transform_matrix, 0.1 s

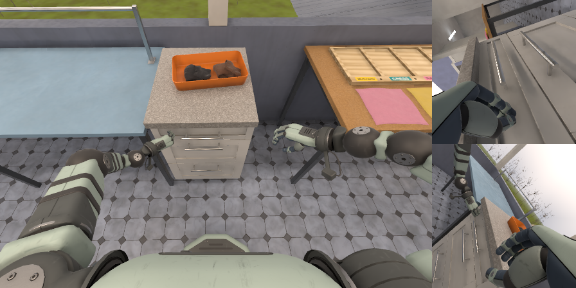R 420 -202 1000, 18 23 -96, 59 75 29, 22, tips 13 23 104, 17 57 105, 3 57 105, -10 57 102. L 619 221 765, 87 0 -50, -13 96 -24, 0, tips 12 -37 103, 18 -45 106, 3 -41 105, -10 -42 102. Base. Head 0 57. Camera 124 -1 1475, 54 0 -84, 0 -100 0
right matrix: -0.786 0.592 0.176 0.420 0.618 0.750 0.234 -0.202 0.007 0.293 -0.956 1.000; gripper: 0.022; thumb: 0.013 0.023 0.104; index: 0.017 0.057 0.105; middle: 0.003 0.057 0.105; ring: -0.010 0.057 0.102
left matrix: -0.479 -0.131 0.868 0.619 -0.272 0.962 -0.004 0.221 -0.835 -0.238 -0.496 0.765; gripper: 0.000; thumb: 0.012 -0.037 0.103; index: 0.018 -0.045 0.106; middle: 0.003 -0.041 0.105; ring: -0.010 -0.042 0.102
base: 0.000 0.000 0.000
head: 0.000 1.000

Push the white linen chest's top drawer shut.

right matrix: -0.786 0.592 0.177 0.420 0.618 0.750 0.235 -0.202 0.006 0.294 -0.956 1.000; thumb: 0.013 0.022 0.104
left matrix: -0.481 -0.131 0.867 0.623 -0.271 0.962 -0.005 0.221 -0.834 -0.238 -0.498 0.765; thumb: 0.012 -0.038 0.103; index: 0.018 -0.043 0.105
